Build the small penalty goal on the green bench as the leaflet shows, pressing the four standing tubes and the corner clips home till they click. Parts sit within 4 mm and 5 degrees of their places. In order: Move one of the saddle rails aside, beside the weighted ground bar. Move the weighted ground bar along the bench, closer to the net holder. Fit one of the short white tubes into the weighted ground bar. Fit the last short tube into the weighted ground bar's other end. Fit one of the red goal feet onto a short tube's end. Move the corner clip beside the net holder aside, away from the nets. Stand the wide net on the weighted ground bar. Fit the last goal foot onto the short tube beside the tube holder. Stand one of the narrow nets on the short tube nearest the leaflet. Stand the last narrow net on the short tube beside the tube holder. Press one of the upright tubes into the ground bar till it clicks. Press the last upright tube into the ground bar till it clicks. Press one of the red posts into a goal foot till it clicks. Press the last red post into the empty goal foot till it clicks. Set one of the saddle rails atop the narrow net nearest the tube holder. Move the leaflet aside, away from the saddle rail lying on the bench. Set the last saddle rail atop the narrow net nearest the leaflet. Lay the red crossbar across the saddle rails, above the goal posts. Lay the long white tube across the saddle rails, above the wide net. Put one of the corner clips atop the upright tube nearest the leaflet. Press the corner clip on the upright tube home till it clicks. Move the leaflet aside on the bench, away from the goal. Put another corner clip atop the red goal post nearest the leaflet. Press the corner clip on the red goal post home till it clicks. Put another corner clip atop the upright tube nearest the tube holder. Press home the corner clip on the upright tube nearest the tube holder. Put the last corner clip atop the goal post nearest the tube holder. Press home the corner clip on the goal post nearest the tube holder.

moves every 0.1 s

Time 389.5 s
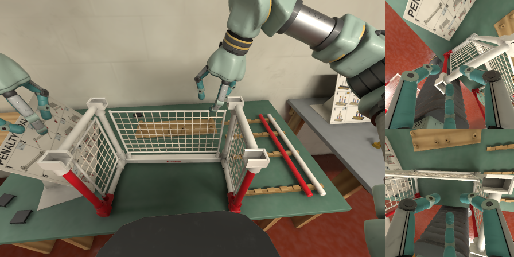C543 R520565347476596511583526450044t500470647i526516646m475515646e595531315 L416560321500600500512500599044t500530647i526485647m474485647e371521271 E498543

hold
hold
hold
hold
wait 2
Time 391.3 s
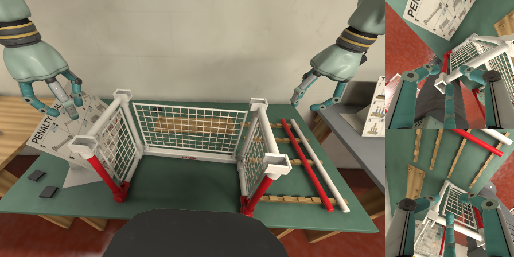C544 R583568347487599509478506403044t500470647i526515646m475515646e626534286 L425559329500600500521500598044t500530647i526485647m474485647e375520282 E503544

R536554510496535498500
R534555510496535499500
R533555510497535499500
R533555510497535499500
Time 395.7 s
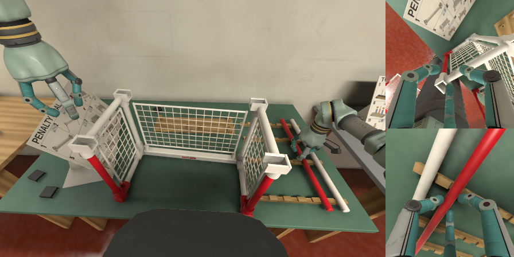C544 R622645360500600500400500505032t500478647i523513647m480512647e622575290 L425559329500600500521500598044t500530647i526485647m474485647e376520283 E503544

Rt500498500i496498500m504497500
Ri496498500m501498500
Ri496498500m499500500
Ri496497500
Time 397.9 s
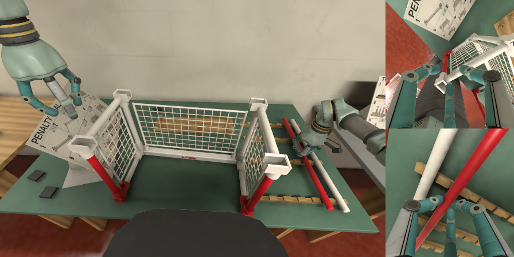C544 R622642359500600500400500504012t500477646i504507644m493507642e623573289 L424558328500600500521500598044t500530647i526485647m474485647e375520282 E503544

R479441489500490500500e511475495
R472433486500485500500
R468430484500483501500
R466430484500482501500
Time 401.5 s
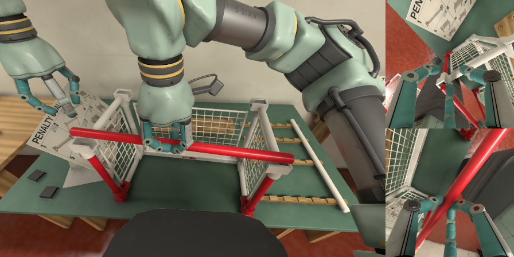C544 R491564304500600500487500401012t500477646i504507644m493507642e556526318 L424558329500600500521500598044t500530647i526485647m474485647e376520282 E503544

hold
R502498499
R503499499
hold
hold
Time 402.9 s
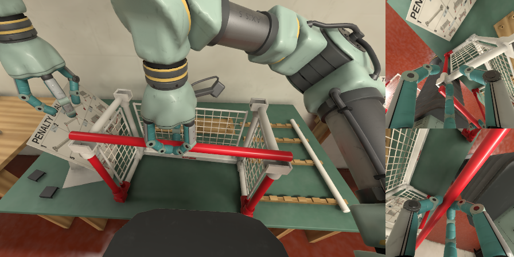C544 R492565304499600499492499400012t500477646i504507644m493507642e557527318 L424558329500600500521500598044t500530647i526485647m474485647e376519282 E503544

R502508499
R502508499
R501507499500500500500
R501506499
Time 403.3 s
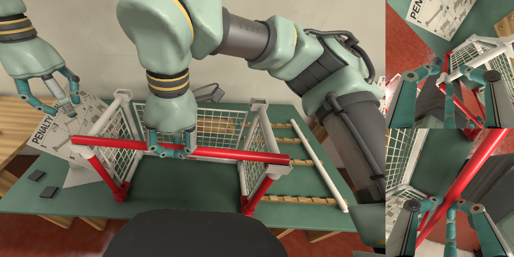C544 R492568304498600500493500400012t500477646i504507644m493507642e558530319 L424558329500600500521500598044t500530647i526485647m474485647e376520282 E503544

R501504499
hold
hold
hold
R501501499
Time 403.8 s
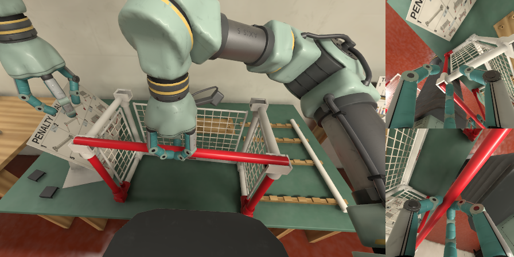C544 R492570304498600500492500400012t500477646i504507644m493507642e558531319 L424558329500600500521500598044t500530647i526485647m474485647e376520282 E503544

R501503499
R501505499
R501505498
R501503498
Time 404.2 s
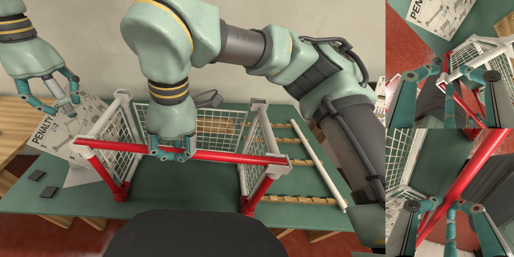C544 R492572304499600500492500400012t500477646i504507644m493507642e558532320 L424558329500600500521500598044t500530647i526485647m474485647e376520282 E503544

hold
hold
R501500499i480484482m517487487
Rt500517492i489490490m509492493
Rt500504497i507500499m494501501
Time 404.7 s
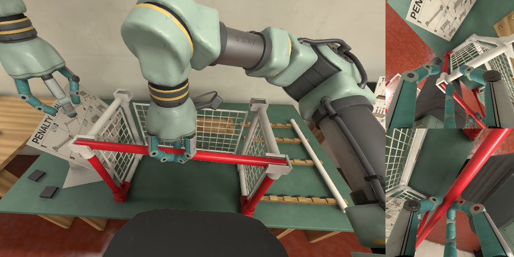C544 R492572304498600500493500400012t500477646i504508644m493507642e558533320 L424558329500600500521500598044t500530647i526485647m474485647e376519282 E503544

Rt500494500i520508502m483507504
Rt500492501i522509503m480508505
Rt500492501i522508503m480508504
Rt500496501i511503502m492504502
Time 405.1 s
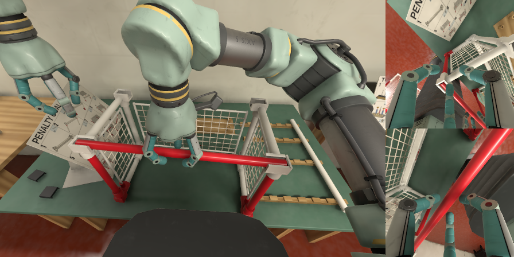C544 R492572304499600500492500400043t500470647i524516646m475514646e558533320 L424558329500600500521500598044t500530647i526485647m474485647e376520282 E503544

Rt500499500i503499501m499501500
Rt500501500i499498500
Ri498499500
R501496498
R501485498
R504474500500501500500
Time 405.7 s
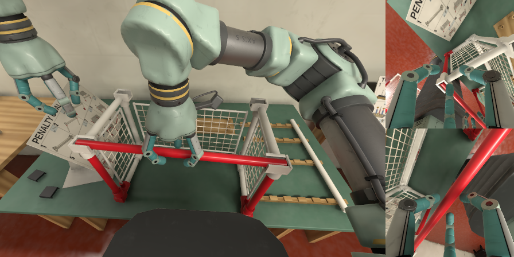C544 R492571304498600500492500400045t500470647i527515647m473516646e558532319 L424558329500600500521500598044t500530647i526485647m474485647e376519282 E503544

R520469506500505500500
R539472513500510500500e538486493
R558479519500515500500
R569486523500517500500
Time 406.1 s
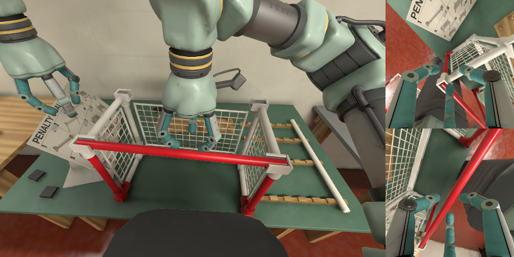C544 R503562308498600500483500402045t500470647i526515647m474515646e569526317 L424558329500600500521500598044t500530647i526485647m474485647e376519282 E503544

R574490524500519500500
R574492524500519499500
R573492524500519499500
R572493525500519499500
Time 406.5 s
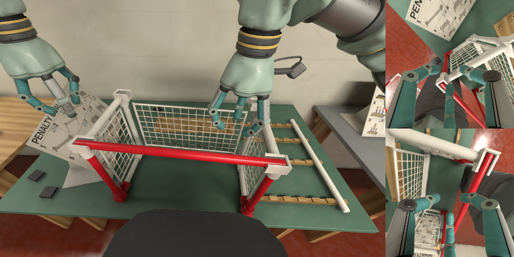C544 R528559317499600500460499408045t500470647i527515647m474515646e593525309 L424558329500600500521500598044t500530647i526485647m474485647e376520282 E503544

R571498525500519499500
R570505525500519499500
R566517523500519499500
R562528522500518500500e538525477
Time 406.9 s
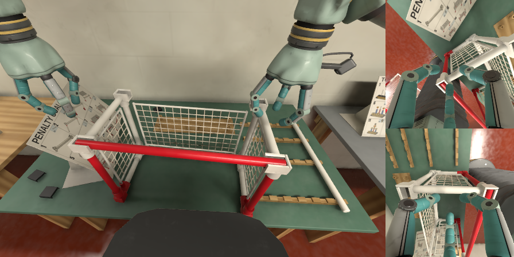C544 R552560326499600500440499420045t500470647i527515647m474515646e612526297 L424558329500600500521500598044t500530647i526485647m474485647e375520282 E503544

R556537520500518500500e532531481
R552540519501517499500e528531482
R550542518501517499500e524530483
R549542518501516499500
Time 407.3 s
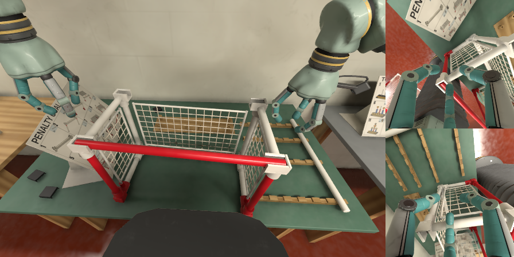C544 R571574334499600500425499434045t500470647i527515647m474515646e623537290 L424558329500600500521500598044t500530647i526485647m474485647e375520282 E503544

R548543518500516499500
R548543518500516499500
R548543517500517500500
R548543517501517500500
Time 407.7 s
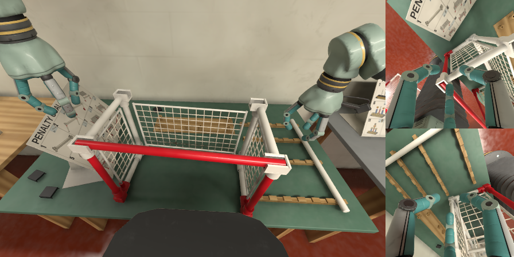C544 R588590340499600500413499451045t500470647i526515647m474516646e629546285 L424558329500600500521500598044t500530647i526485647m474485647e375520282 E503544

R548542517501517500500
R548542518501516499500
R548542518501516499500
R548542518500516499500
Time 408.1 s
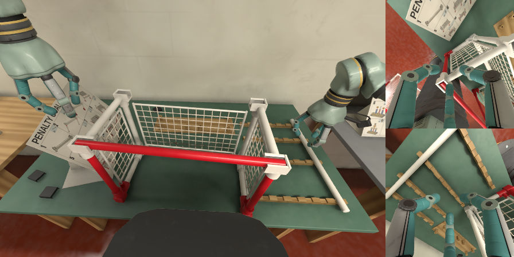C544 R603604346499600500406499467045t500470647i526515647m474516646e631554282 L424558329500600500521500598044t500530647i526485647m474485647e375520282 E503544

R548542517500517499500
R547542518501517499500
R547542518501517499500
R546541517501516499500
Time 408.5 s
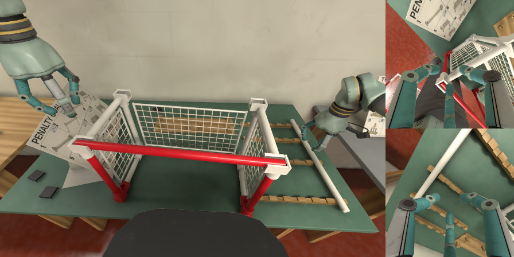C544 R623621354500600500401500490045t500470647i526515647m474516646e630562283 L424558329500600500521500598044t500530647i526485647m474485647e375520282 E503544

R540536514501514500500
R531528511501511500500
R518516507
R508506503501503499500
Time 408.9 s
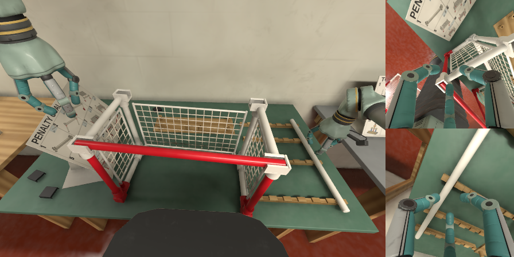C544 R635632358499600500400499504045t500470647i526515647m474516646e625567288 L424558329500600500521500598044t500530647i526485647m474485647e375520281 E503544

hold
hold
hold
hold
hold
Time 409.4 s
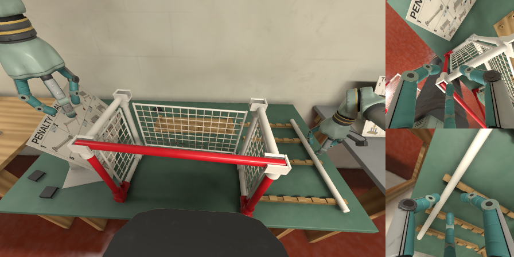C544 R635633359500600501400500505045t500470647i526515647m474516646e625567288 L424558329500600500521500598044t500530647i526485647m474485647e375520282 E503544

hold
R498498499
hold
R498498499
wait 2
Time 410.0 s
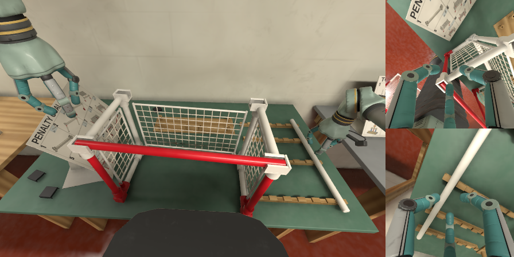C544 R635633359500600501400500505045t500470647i526515647m474516646e625567288 L424558329500600500521500598044t500530647i526485647m474485647e375520282 E503544

R500507499
R500516499499500500500
R500524499
R500526499
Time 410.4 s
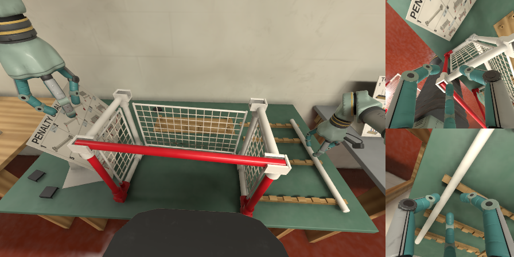C544 R635637359500600500400500505045t500470647i526515647m474516646e623569290 L424558329500600500521500598044t500530647i526485647m474485647e375520282 E503544

R500525499
R500521498
R499513498
hold
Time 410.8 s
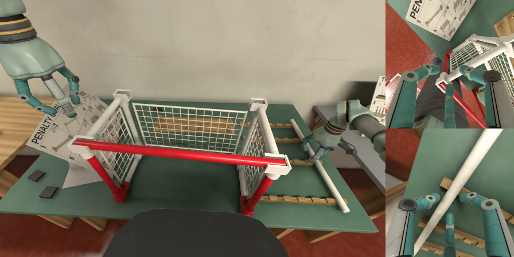C544 R635645359500600499400500505045t500470647i527515646m474516646e621574290 L424558329500600500521500598044t500530647i526485647m474485647e375520282 E503544

hold
hold
hold
Rt500505500i496498501m504498500
hold
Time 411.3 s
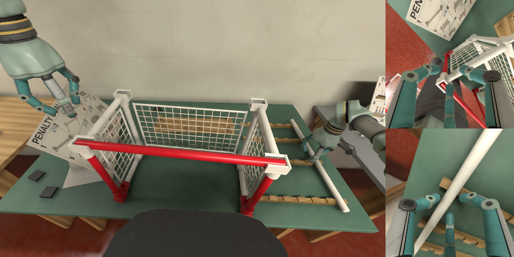C544 R635645359500600499400500505043t500471647i526514646m474515646e621574291 L424558329500600500521500598044t500530647i526485647m474485647e375520282 E503544

Rt500505500m504498500
Rt500505500i495498500m504497500
Rt500505500i494497500m504497500
Rt500503500m504497500
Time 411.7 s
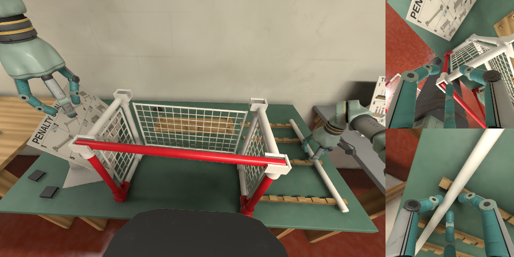C544 R635645359500600499400500505033t500477647i524513647m479512646e621574291 L424558329500600500521500598044t500530647i526485647m474485647e376520282 E503544

Rt500499500i495498500m504498500
Ri495498500m504497500
Ri495498500m505497500
Ri495497500m505497500
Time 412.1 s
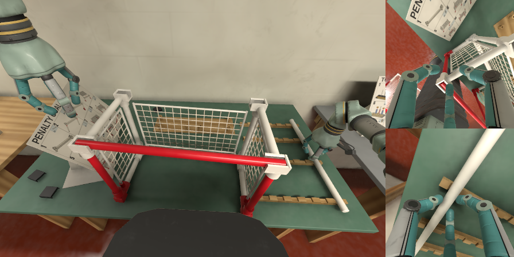C544 R635646359500600499400500505028t500476647i519511647m482511647e621574291 L424558329500600500521500598044t500530647i526485647m474485647e375520282 E503544

Ri495497500m500499500
Ri495497500
Ri494496499
Ri494496499
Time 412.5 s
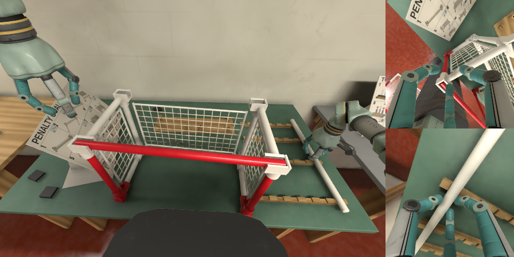C544 R635646359500600500400500505025t500475647i514509648m483510647e621574290 L424558329500600500521500598044t500530647i526485647m474485647e375520282 E503544

Ri494495499
Ri494495499
Ri494495499
Rt500507497i492494495m507496497
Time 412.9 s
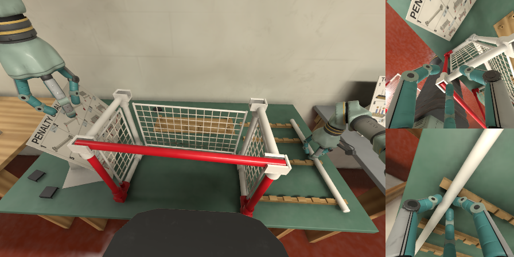C544 R635646359500600500400500505023t500474647i511508649m483509647e621574290 L424558329500600500521500598044t500530647i526485647m474485647e375520282 E503544

Rt500516493i482488487m518490490
Rt500524488i474483478m526485482
Rt500526487i476482479m522485484
Rt500525488i478483480m519486485
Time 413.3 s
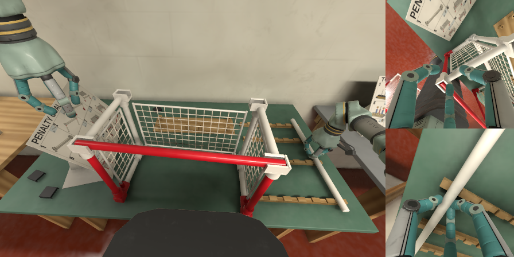C544 R635646358500600500400500505012t500476646i504507644m493507643e621574290 L424558329500600500521500598044t500530647i526485647m474485647e375520282 E503544

hold
hold
R499485499
R497471499500499500500
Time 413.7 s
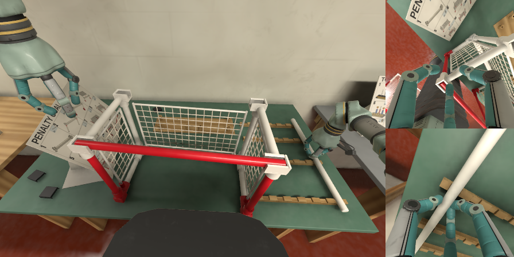C544 R635646358500600500400500505012t500476646i504507644m493507643e622574290 L424558329500600500521500598044t500530647i526485647m474485647e375520282 E503544

R486452499500494500500
R474441499500488500500
R464433499500484500500
R459431499500482500500
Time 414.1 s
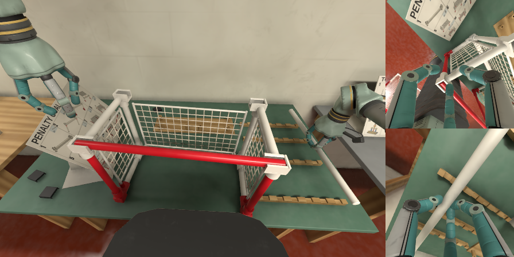C544 R630630359500600500400500496012t500476646i504507644m493507643e626564288 L424558329500600500521500598044t500530647i526485647m474485647e375520282 E503544

R458431498500482500500
R457431498500482501500
R458431498500482501500
R458431499500481501500
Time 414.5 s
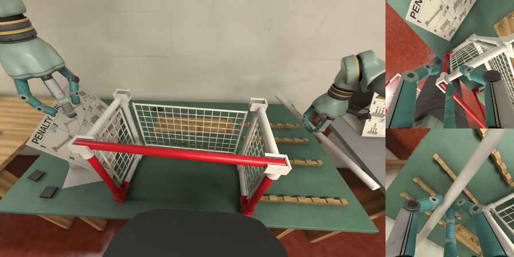C544 R615606358500600500403500474012t500476646i504507644m493507643e626551289 L424558329500600500521500598044t500530647i526485647m474485647e375520282 E503544

R458431499500481500500
R457432499500481500500
R453434499499481500500
R449439499499481500500
